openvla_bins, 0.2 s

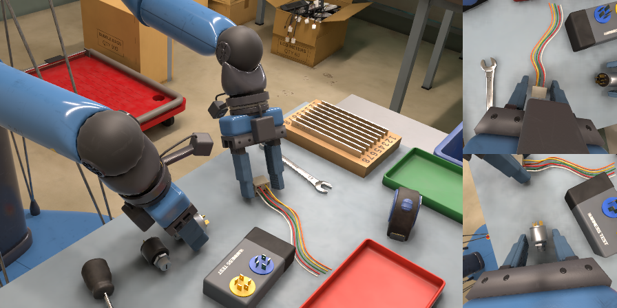R -67 109 795, 32 54 78, 63 49 -60, 50. L 51 52 889, 17 97 15, -88 22 -42, 46. Camera 1353, 7 -81 -58

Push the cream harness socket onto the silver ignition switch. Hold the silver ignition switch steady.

128 128 128 128 128 128 27 128 128 128 128 128 128 16
